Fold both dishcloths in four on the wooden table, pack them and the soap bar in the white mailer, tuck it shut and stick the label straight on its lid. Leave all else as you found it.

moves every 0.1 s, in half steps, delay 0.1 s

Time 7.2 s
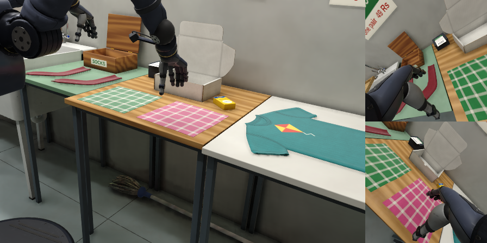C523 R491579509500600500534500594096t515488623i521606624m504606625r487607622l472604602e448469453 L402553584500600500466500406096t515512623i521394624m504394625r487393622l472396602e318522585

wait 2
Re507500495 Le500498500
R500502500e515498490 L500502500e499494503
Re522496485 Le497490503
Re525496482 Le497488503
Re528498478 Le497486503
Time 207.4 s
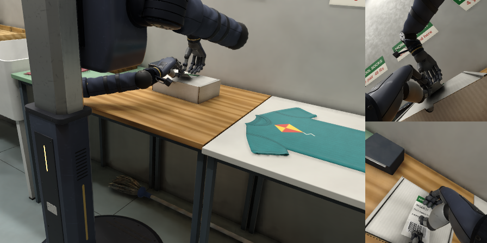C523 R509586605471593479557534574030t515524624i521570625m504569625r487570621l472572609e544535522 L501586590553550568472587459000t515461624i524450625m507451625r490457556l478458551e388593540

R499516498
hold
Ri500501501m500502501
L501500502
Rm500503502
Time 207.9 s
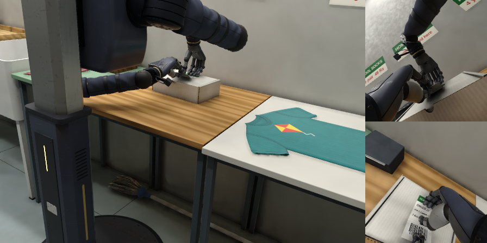C523 R509588605471594480557533575028t515524624i521568625m504568624r487569621l472572609e543536522 L501586590553550568472587459000t515461624i523450625m507451625r490457556l478458551e388593540

Ri500502501
Rm500504502
R499508498i501503501 L501500504
hold
Rm500505502
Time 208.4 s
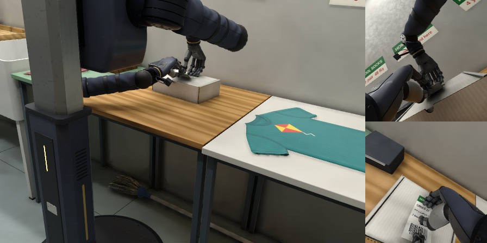C523 R509588605471594480557533575028t515524624i521568625m504568625r487569621l472572609e543536522 L501586590553550568472587459000t515461624i523450625m507451625r490457556l478458551e388593540

Ri500504500
hold
Lt499493497i499503499m499504498
Ri500504501m500506502 Lt499500500i500501500m500501500
Lt500502500i500498500m500498500
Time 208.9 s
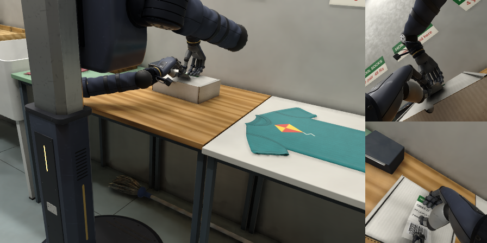C523 R509588605471594480557533575029t515524624i521569625m504568625r487569621l472572609e543536522 L501586590553550568472587459000t515461624i523450625m507451625r490457556l478458551e388593540

Lt500502500i500497500m500497500
Lt500503500i501493501m500496500
Rm499506502 Lt500508500i500488501m500489500r500501502l500501501
Rm499507502 Lt500515500i500486501m500485500r500502506l501503503
Lt499515499i500490499r500501504l500501504
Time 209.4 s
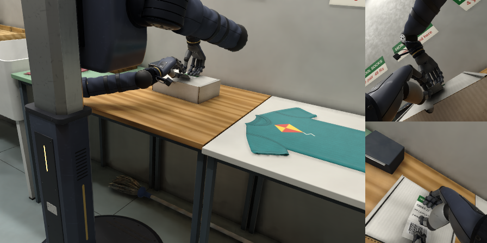C523 R509588605471594480557533575029t515524624i521569625m504568625r487569621l472572609e543536522 L501586590553550568472587459011t516468624i524441626m507443625r490458557l478459551e388593540

Rm500507502 Lt499512499r500501503l500501503
Lr500501505l501501505
Ri501504501 Li500499500
Lt499503500r500500504l501500504
Rm500508502 Lt499502500l500500502
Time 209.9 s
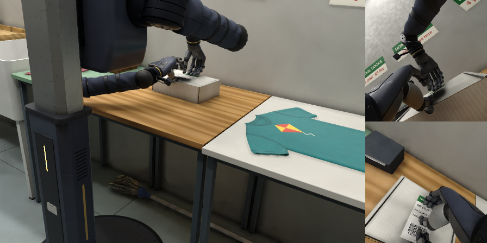C523 R509588605471594480557533575029t515524624i521569625m504568625r487569621l472572609e543536522 L501586591554550568472587459031t516479623i524433625m507433625r490460564l479461558e388593540

Lt499501501r500500501
hold
Lt499500501
Lt499500501
Ri501503500 Lt499499500
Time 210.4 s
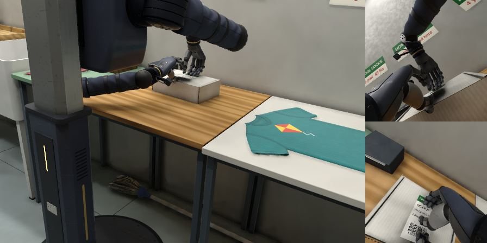C523 R509588605471594480557533575030t515524624i521569626m504569625r487569621l472572609e543536522 L501586590554550568472587459031t515478624i524433625m507433625r490460566l478461560e388593540

Lt499499500
Lt499499500
L498500501495496493500t499499500
L494500502487488484500t499498500
Ri500503501m499508503 L494500500483484479500
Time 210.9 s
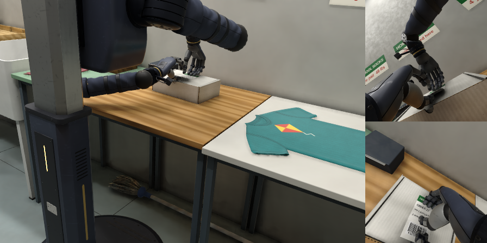C523 R509588605471594480557533575030t515524624i522569625m504569625r487569621l472572609e543536522 L501586590554550568478586454029t515477625i524433625m507433625r490460566l478461560e390594538

L491502499482482477500
L490502497486486482500
Rm500509503 L491500493493494492500t499499500
L492498490t500499500
L493500492t501498500
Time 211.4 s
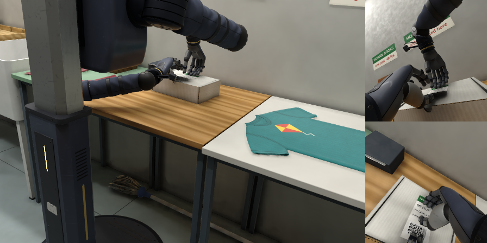C523 R509588605472594480557533575030t515524624i521570626m504569625r487569621l472572609e543536522 L499586589554550568493583445028t514475625i524433625m507433625r490460566l478461560e392594532

Ri500503500 L493502492
L492502490t500498500
Ri499502500 L490500487
L490502485
L492502490
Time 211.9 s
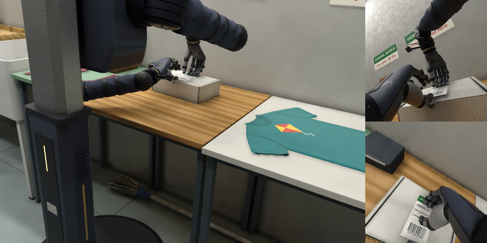C523 R509588605472594480557533575030t515524624i521570625m504569625r487569621l472572609e543536522 L496586586554550568493583445026t515473625i524433625m507433625r490460566l478461560e389594531

L497500497
hold
Ri500501501
hold
Rm500509502
Ri501500500 L501502502
L501504502
hold
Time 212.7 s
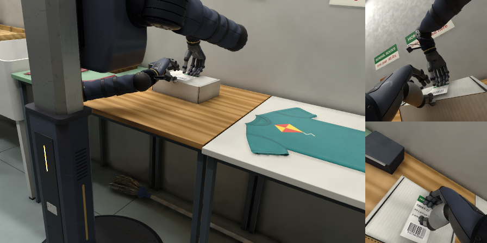C523 R509588605471594480557533575030t515524624i521569626m504570625r487569621l472572609e543536522 L495586585554550568493583445025t515473625i524433625m507433625r490460566l478461560e388594530

hold
hold
L491484495t500508500i500492500m500492500
R499510498 L482468492t500517500i500483500m500483500e485498500
R498510494 L469464504499504509500t500521500i500479500m500479500e469496521
R494510490m500508503 L459468523500508517500e456492537
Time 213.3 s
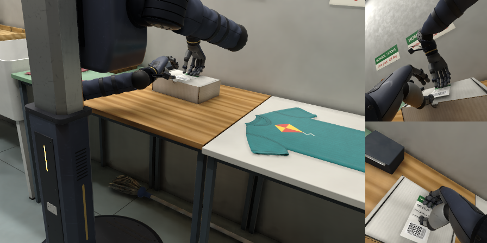C523 R509588605471594480557533575030t515524624i521569626m504570625r487569621l472572609e543536522 L493582583554550568492583445048t515484625i524422626m507422625r490460566l478461560e384594531

R489510483 L450472537501512525500e445488545
R484510476 L447474545501514530500e439480558
R481512473i500499500m500504503 L446474547499516530500e436472573
R481512473m500503503 L443476551498514527500e435462581
R481512473496498501500 L434476556491508521500e432454578
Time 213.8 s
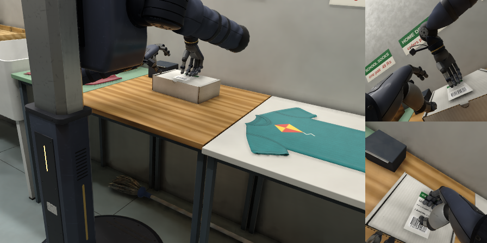C523 R507587601472594481558533575032t515524624i521570626m504573626r487569621l472572609e545537520 L480575593548561562468579447070t515495625i524411625m507411625r490460566l478461560e372590543

R481514473m499502502 L428476558485502517500e433446574
R480514471m499501502 L427476559484500515500
R479514469 L430478556484500513500
R481512473m500502502 L456486535
R483510472
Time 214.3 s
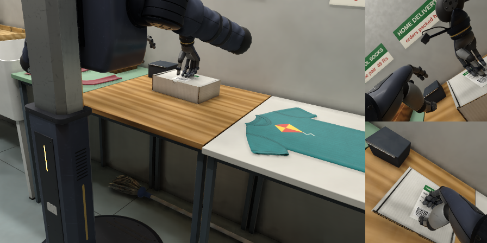C523 R502588595472594480557533575030t515524624i521569626m504570626r487569621l472572609e546538518 L461569608540575553455566440070t515495625i524411625m507411625r490460566l478461560e353574563

R483510472 L500500500498500501500
R483508474m500503501
R482508475
R482508477
R489508483
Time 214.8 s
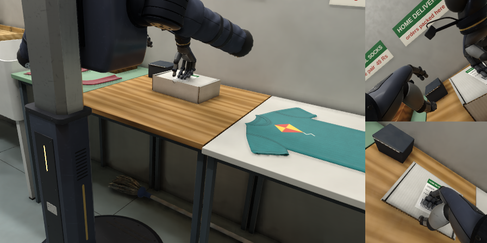C523 R498588590472594480557533575030t515524624i521569626m504569626r487569621l472572609e547540516 L459569609539577551454564439070t515495625i524411625m507411625r490460566l478461560e351572564

hold
hold
hold
R500478496t500492500i500508500m499512501r500508500l500508500
R505452491t500484500i500517500m499523500r500516500l500516500e512472502
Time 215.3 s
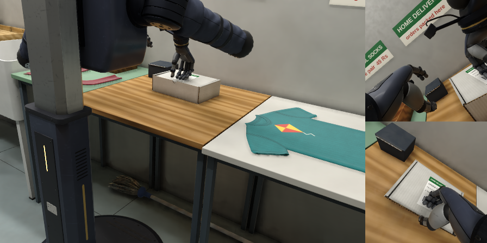C523 R496588588472594479557534575030t515524624i521569626m504570626r487570621l472572609e547540516 L459569609539577551454564439070t515495625i524411625m507411625r490460566l478461560e351572564

R524442480503500497500t500481500i500519500m500519499r500516501l501516500
R543452462507500491500m500510499r500513500
R562462445509498486500m501501499
R577470435509498484500l500502499
R582472431509498484500
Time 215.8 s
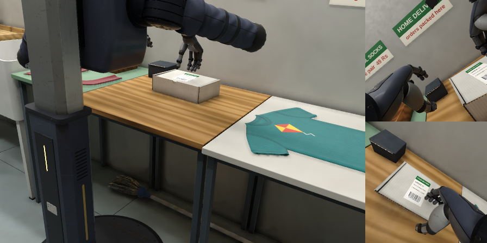C523 R507576579479597484559525577070t515504624i521589626m504590625r487589622l473590609e555533509 L459569609539577551454564439070t515495625i524411625m507411625r490460566l478461560e351572564

R582472431510498483500e549472407
R580474432510498483500e543468403 L500500500
R574476436509498484500
R547486460504500490500
R516494487
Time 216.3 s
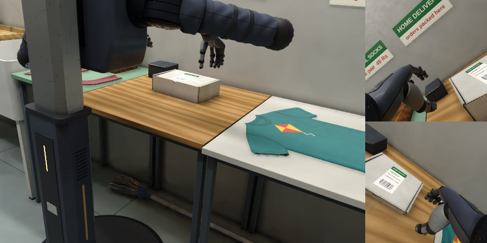C523 R529569561495600494560508579071t515504624i521589626m504590625r487590622l473588610e568526481 L459569609539577551454564439070t515495625i524411625m507411625r490460566l478461560e352572564

R501500502
hold
hold
hold
R482510537496500506500
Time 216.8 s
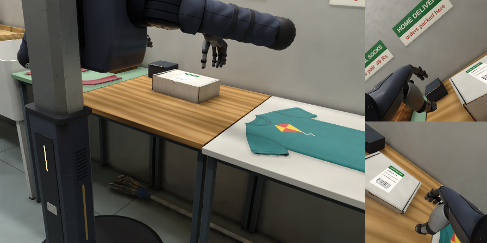C523 R529569561495600493560508579071t515504624i521589626m504590625r487590622l473588610e568526481 L459569609539577551454564439070t515495625i524411625m507411625r490460566l478461560e352572564

R463520575492500512500
R453524594491500514500
R453522594491502514500
R454522589493502514500
R455522587493502514500e451508582
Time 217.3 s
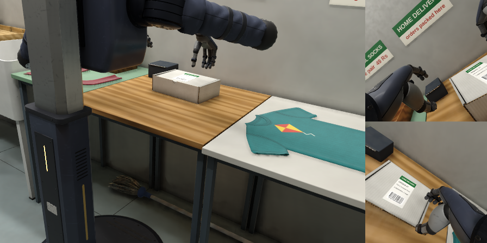C523 R519574581484598486559521578070t515504624i521589626m504590625r487590622l473588610e561530500 L459569609539577551454564439070t515495625i524411625m507411625r490460566l478461560e352572564

R455522589493502514500e447506577
R457522588494502513500e443506572
R466526567496500510500
R478528543497500508500
R491528521
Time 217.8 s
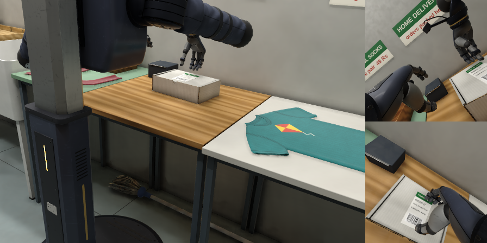C523 R508580601473594479557533575070t515504624i521589626m504590625r487590622l473588610e547532520 L459569609539577551454564439070t515495625i524411625m507411625r490460566l478461560e352572564

R497528508
R499528503
R500524500
R500514500
Rm500501501
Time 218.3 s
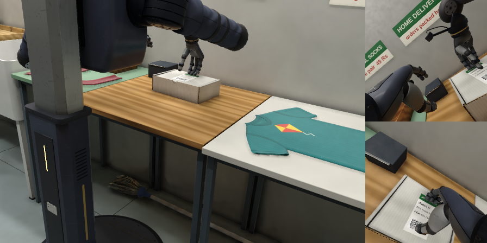C523 R507586604472594480556533575069t515504624i521588626m504588625r487590622l473588610e544536522 L459569609539577551454564439070t515495625i524411625m507411625r490460566l478461560e352572564

hold
Ri499501499m500502501
hold
Ri499502499m500503501
Ri500501500m500504501
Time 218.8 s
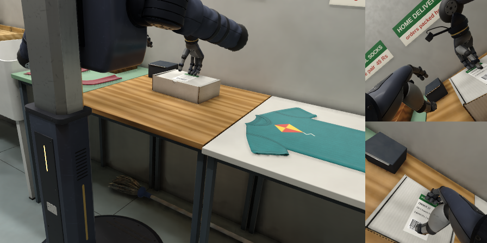C523 R507586604472594480557533576070t515504624i520590625m504587625r487590621l473588610e544536522 L459569609539577551454564439070t515495625i524411625m507411625r490460566l478461560e352572564

hold
R499504496
R500482496m500505502
R502458493
R510448481502500499500m500501500
R521454460504500494500m500498499
R533468435504500490500m500497499e549482450
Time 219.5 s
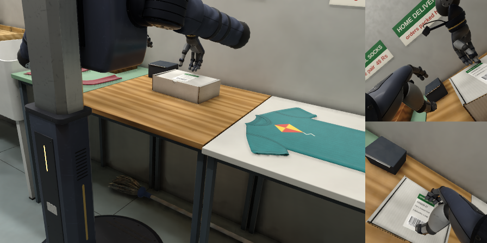C523 R508579602472594480557533576072t515504624i521590625m504592626r487590621l473588610e546533521 L459569609539577551454564439070t515495625i524411625m507411625r490460566l478461560e352572564

R541478419506498489500i500499500e559484432
R545482413507498486500
R545482411507498486500
R542482410507498486500
R544482410507500486500
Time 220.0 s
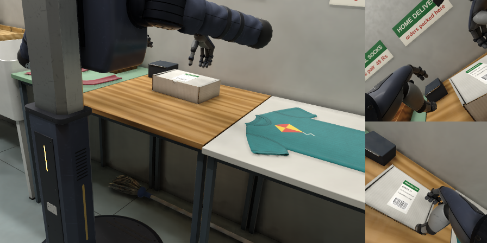C523 R519573582484598487559521578070t515504624i521589625m504589625r487590621l473588610e560530503 L459569609539577551454564439070t515495625i524411625m507411625r490460566l478461560e352572564

R545482411507500486500
R541484419506498487500
R525492449503498492500
R508498482
hold
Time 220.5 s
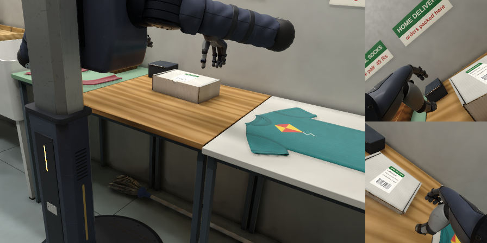C523 R529569561495600494560508580070t515504624i521589625m504589625r487590621l473588609e568527481 L459569609539577551454564439070t515495625i524411625m507411625r490460566l478461560e352572564

R499500503
hold
hold
hold
R502500499
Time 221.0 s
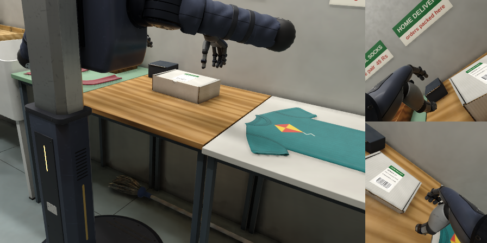C523 R529569561495600493560509580070t515504624i521589625m504589625r487590621l473588609e568527481 L459569609539577551454564439070t515495625i524411625m507411625r490460566l478461560e352572564

hold
hold
hold
hold
hold
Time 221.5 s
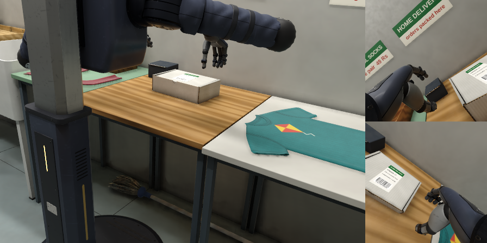C523 R530569560495600493560509580070t515504624i521589625m504589625r487590621l473588609e568527481 L459569609539577551454564439070t515495625i524411625m507411625r490460566l478461560e352572564

hold
hold
hold
hold
